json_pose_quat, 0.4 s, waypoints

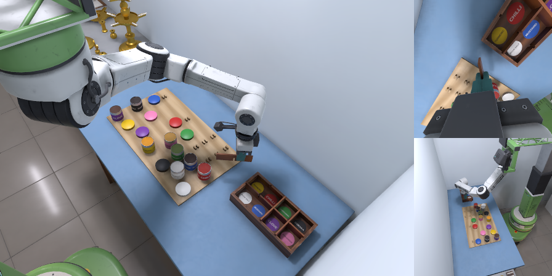R 750 -112 126, 0 0 -100, -69 -73 0, 4. Base. Camera 279 -462 935, 42 47 -78, 77 -64 3
{"arm": {"position": [0.750, -0.112, 0.126], "rotation": [0.000, -0.929, 0.369, 0.002], "gripper": 0.004}, "base": [0.000, 0.000, 0.000]}

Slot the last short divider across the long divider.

{"arm": {"position": [0.749, -0.184, 0.111], "rotation": [0.001, -0.988, 0.156, 0.000], "gripper": 0.000}}
